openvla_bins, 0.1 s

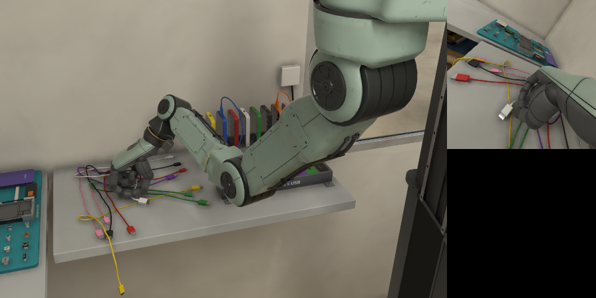R -245 127 1375, 1 93 36, -100 2 -1, 0, tips 24 48 129, 27 62 131, 8 52 81, -13 49 73. Camera 1612, -1 -88 -47

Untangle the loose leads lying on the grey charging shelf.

128 127 128 128 128 128 0 128 128 128 128 128 128 128 128 128 128 128 127
